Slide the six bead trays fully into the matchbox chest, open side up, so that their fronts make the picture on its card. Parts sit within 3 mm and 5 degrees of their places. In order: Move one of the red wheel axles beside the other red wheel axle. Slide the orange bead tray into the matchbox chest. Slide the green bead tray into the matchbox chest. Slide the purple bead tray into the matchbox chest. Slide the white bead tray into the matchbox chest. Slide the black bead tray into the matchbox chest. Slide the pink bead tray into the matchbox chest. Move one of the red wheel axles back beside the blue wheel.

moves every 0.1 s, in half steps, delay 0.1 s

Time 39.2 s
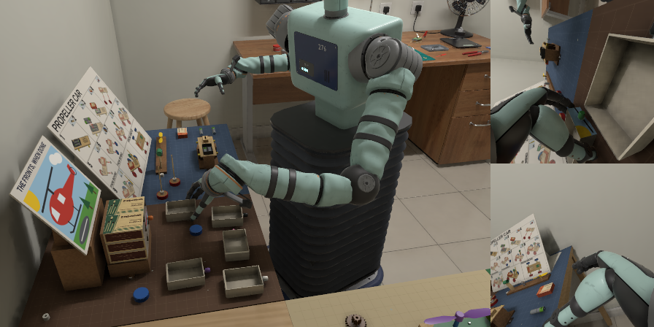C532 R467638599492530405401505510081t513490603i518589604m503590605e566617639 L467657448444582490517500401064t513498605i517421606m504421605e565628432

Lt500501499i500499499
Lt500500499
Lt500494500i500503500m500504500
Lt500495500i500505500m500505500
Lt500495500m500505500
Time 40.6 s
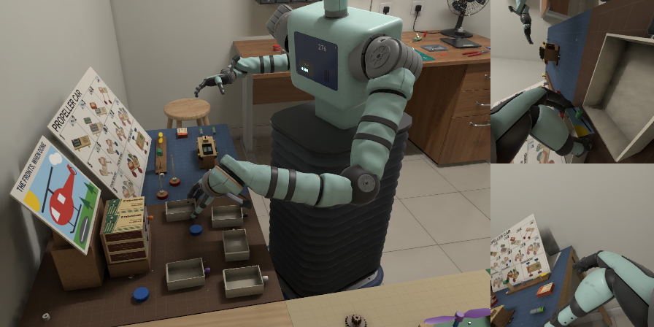C532 R467638599492530405401505510081t513490603i518589604m503590605e566617639 L467657448444582490517500401048t513489604i517429605m504429605e565628432

L504442492i500511499m500507499
L503432482
L510428461
L517432442e506466469
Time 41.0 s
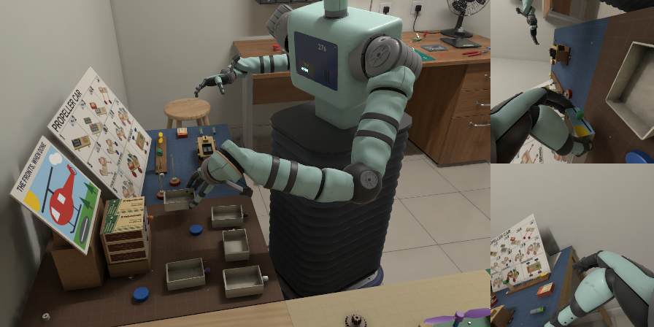C532 R467638599492530405401505510081t513490603i518589604m503590605e566617639 L468645446444582490517499401047t513489605i518430605m504430605e564623428

L525450426
L528470415500498500500
L527482410
L522490413
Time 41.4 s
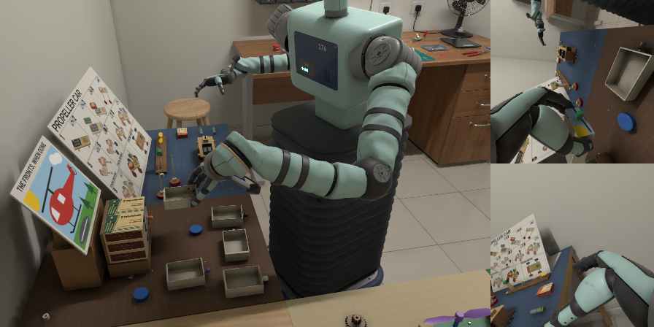C532 R467638599492530405401505510081t513490603i518589604m503590605e566617639 L472635430444582490517500402047t513489605i518430605m504430605e567616421

L505496421
L487498430
L472498453
L465498477
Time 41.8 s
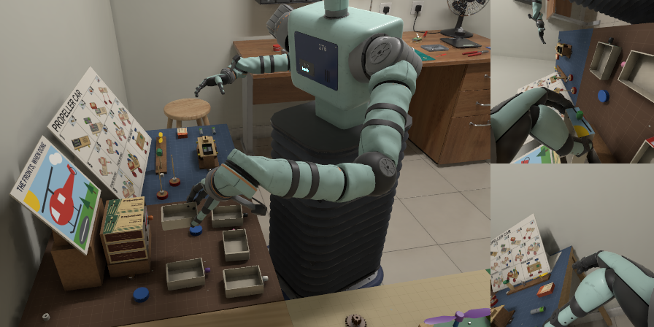C532 R467638599492530405401505510081t513490603i518589604m503590605e566617639 L473634412443582490517500402047t513489605i518430605m504430605e565611418

L478498492
L493496501
L501496502
hold
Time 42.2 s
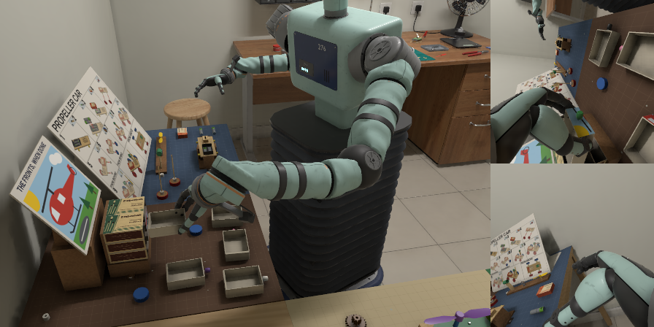C532 R467638599492530405401505510081t513490603i518589604m503590605e567617639 L468634409444582490518500402047t513489605i518430605m504430605e559608419

hold
hold
L493498498
L485500497501504502500
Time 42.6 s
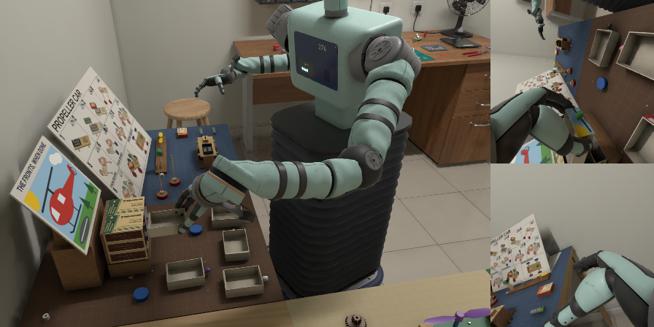C532 R467638599492530405401505510081t513490603i518589604m503590605e567617639 L468634409444582490518500402047t513489605i518430605m504430605e559608419

L480498498
L483496498
L489496499
hold
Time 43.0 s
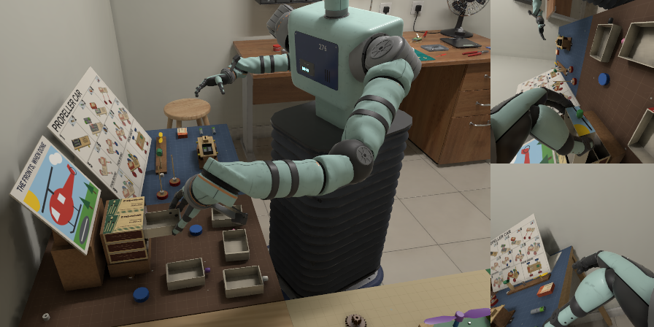C532 R468638599492530405401505510081t513490603i518589604m503590605e566617639 L465634408443582491516500401047t515489605i518430605m504430605e555606420

hold
hold
L507500502t497483497
L518498503
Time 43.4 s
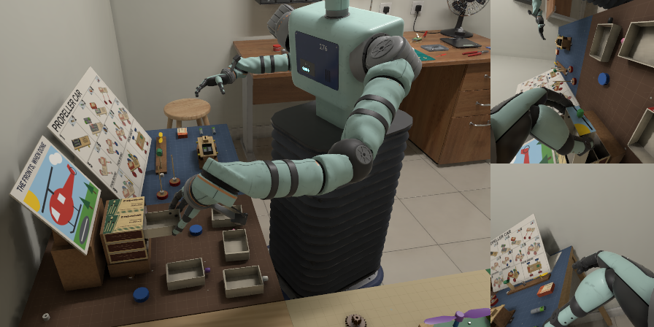C532 R468638599492530405401505510081t513490603i518589604m503590605e566617639 L465634408443582491516500401047t515489605i518430605m504430605e554606420

L515498503
hold
hold
hold
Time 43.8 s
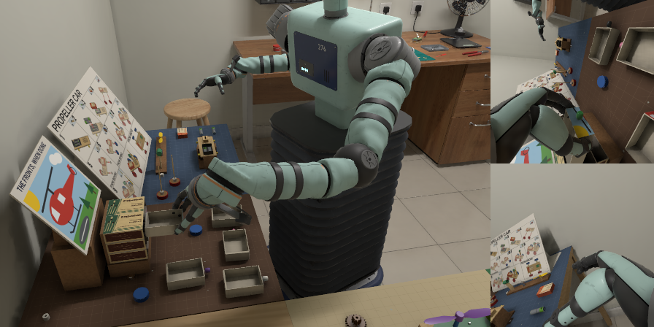C532 R467638599492530405401505510081t513490603i518589604m503590605e566617639 L467634409443582491516500401047t512489604i518430605m503430605e557607419

hold
L501498502t502483497
L500498500500498500500
L497496500500496500500
L492496499500496500500
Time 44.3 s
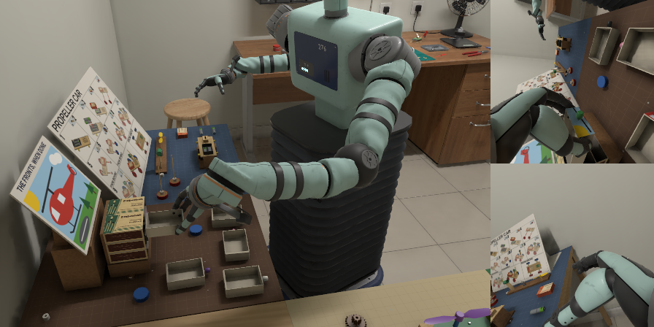C532 R467638599492530405401505510081t513490603i518589604m503590605e566617639 L467634409443582490517500401047t513489604i518430605m503430605e558608419

L485498497
L486498499500498500500
L494496499
L500496500
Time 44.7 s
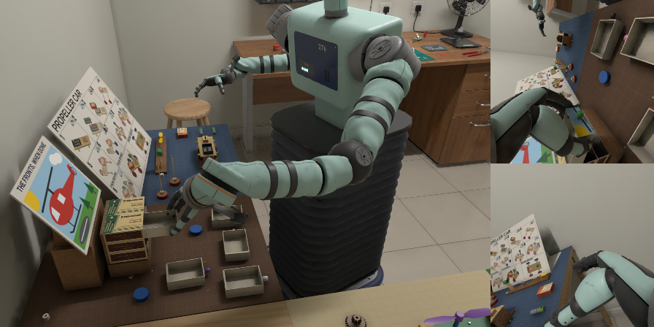C532 R467638599492530405401505510081t513490603i518589604m503590605e567617639 L463634408444582490519500402047t513489604i518430605m503430605e555606420

hold
hold
L489498499
L476498496
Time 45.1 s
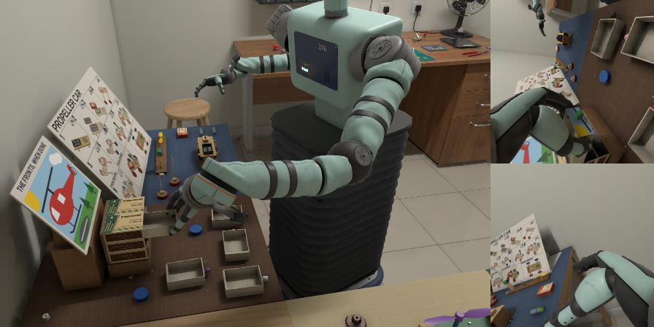C532 R467638599492530405401505510081t513490603i518589604m503590605e567617639 L463634408443582489519500402047t513489604i518430605m503430605e554606420

L469496494
L467496494
L472496494
L482496497t501487499i499508500m500505500
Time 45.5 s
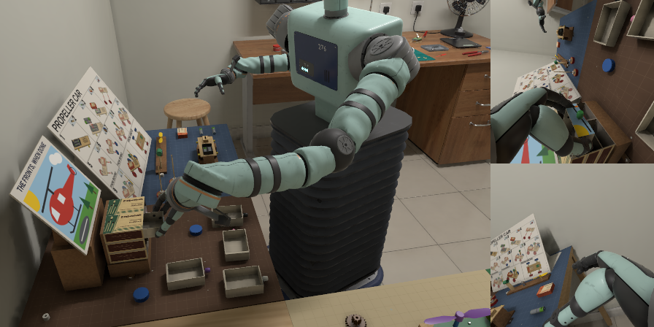C532 R467638599492530405401505510081t513490603i518589604m503590605e567617639 L456634407443582490519501402047t513489604i518430605m503430605e546601423

L493496498t500496500i500503500m500502500
L500496500t500501500i500499500m500499500
Lt500501500m500499500
Lt500501500i500498500m500498500
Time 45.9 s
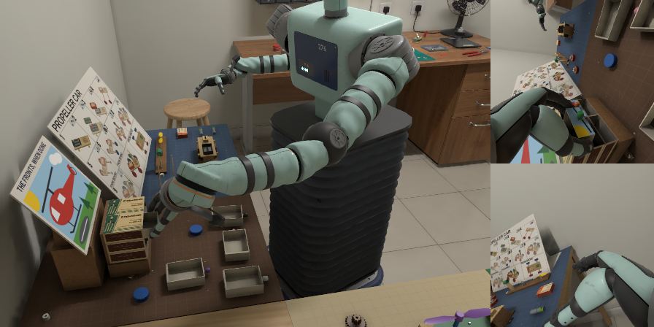C532 R467638599492530405401505510081t513490603i518589604m503590605e567617639 L454634406444582489519500402051t513492604i518428605m503428605e542598425

Lt500502500i500498500m500498500
Lt500506500i500495500m500495500
Li500496500
Li500499500m500499500
Lt500501500
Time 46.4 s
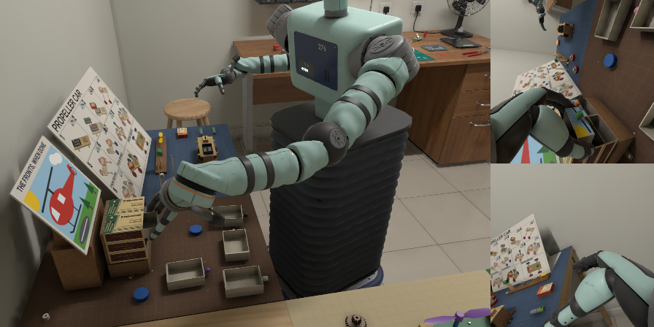C532 R467638599492530405401505510081t513490603i518589604m503590605e567617639 L454634406444582489519500402060t513496604i518424605m503424605e542598425

L506496501
L524496504
L545498507
L554498503
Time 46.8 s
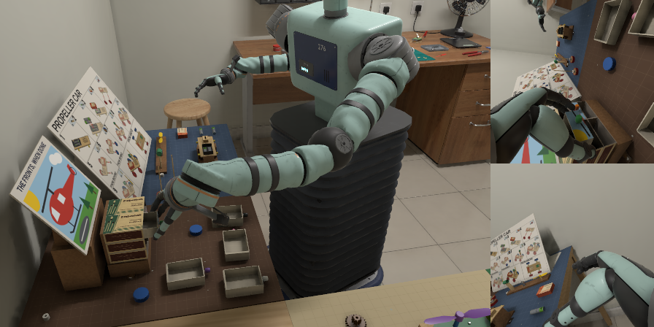C532 R467638599492530405401505510081t513490603i518589604m503590605e567617639 L457634407444582489519500402060t513497604i518425605m503424605e545600424

L552500494
L538502474
L523502458
L506500467
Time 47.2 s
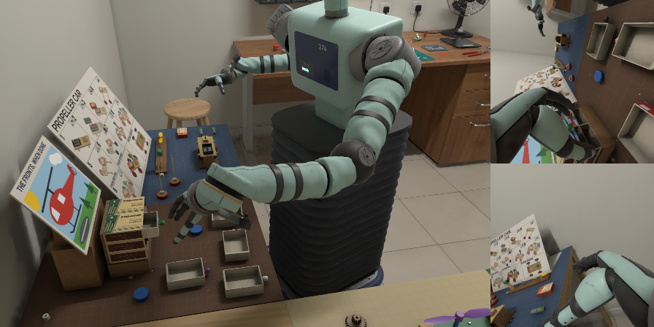C532 R467638599492530405401505510081t513490603i518589604m503590605e567617639 L466635403443582489519500402060t513497604i518425605m503424605e556606420

L492500484
L481498492
L472496494
L471496496
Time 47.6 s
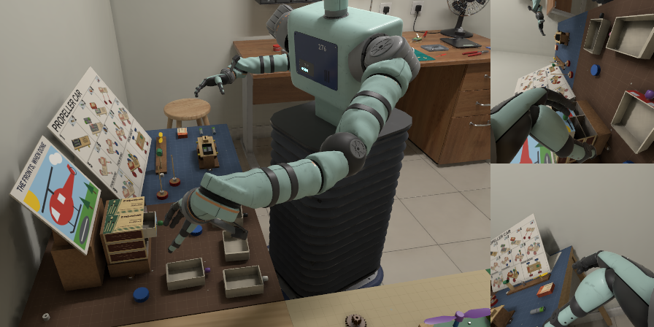C532 R467638599492530405401505510081t513490603i518589604m503590605e567617639 L463635399443582490519501402060t513497604i518425605m503425605e551602420

L476496496
L485496497
L492496499
L494496499
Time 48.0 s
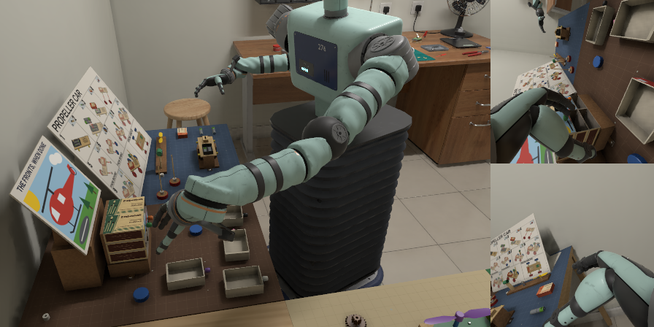C532 R467638599492530405401505510081t513490603i518589604m503590605e567617639 L459635398443582490519501402060t513497604i518425605m503425605e542594424

L500496500
L513496503
L527498504t500503500i500497500m500497500
L544498503t500505500i500495500m500495500
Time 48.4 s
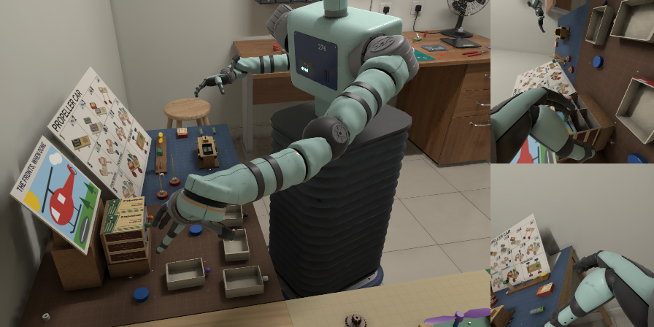C532 R467638599492530405401505510081t513490603i518589604m503590605e567617639 L459635398444582489519500402060t513497604i518425605m503425605e542595424

L559498503
L574500499500498503500
L580506494
L565522491
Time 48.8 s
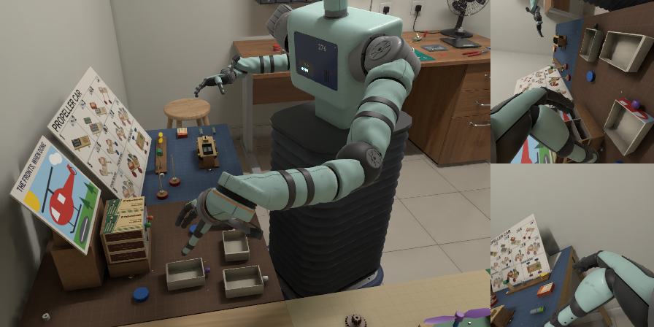C532 R467638599492530405401505510081t513490603i518589604m503590605e567617639 L473636398443581487520499402070t512502604i518420605m503420605e559606418

L544536490501500502500
L522526495
hold
hold
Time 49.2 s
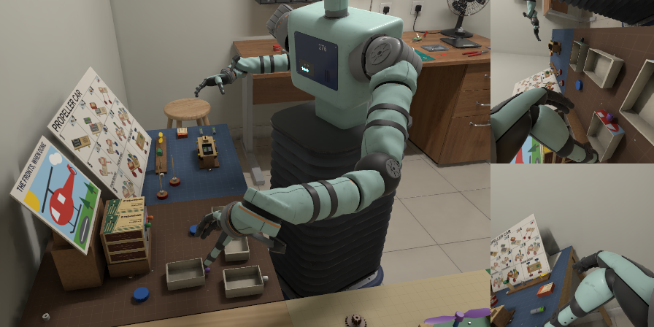C532 R467638599492530405401505510081t513490603i518589604m503590605e566617639 L481641396442581488521500402070t512502604i518420605m503420605e568612417

hold
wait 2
L494518499498498501500
L486538496
L486544496
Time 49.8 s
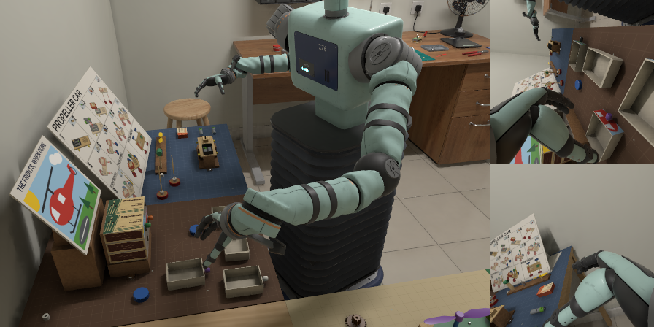C532 R467638599492530405401505510081t513490603i518589604m503590605e566617639 L480643396442581487521500402070t512502604i518420605m503420605e568612418

L487542497
L493536498
L497530500t500497500i500503500m500503500
L501520502i500502500m500501500
